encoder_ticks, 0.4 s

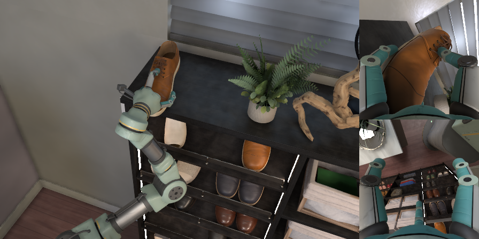R joints 159 37 -107 92 -98 153 85, 302 -216 1503, 0 0 -100, 0 100 0, 142, tips 0 -82 147, 71 41 147, -71 41 147. L joints 101 5 14 104 85 129 -73, 453 502 1639, 64 76 -12, 5 12 99, 95, tips 0 50 147, 50 -28 147, -51 -29 147. Torso joints 492. Camera 118 -367 2396, 31 64 -70, 91 -41 3
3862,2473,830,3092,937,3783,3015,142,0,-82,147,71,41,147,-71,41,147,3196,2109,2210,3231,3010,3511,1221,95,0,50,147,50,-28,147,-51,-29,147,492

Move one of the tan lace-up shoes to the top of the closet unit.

3863,2474,829,3093,937,3784,3013,142,0,-82,147,71,41,147,-71,41,147,3238,2222,2272,3039,3167,3472,1275,80,0,34,145,18,-12,141,-21,-10,142,492
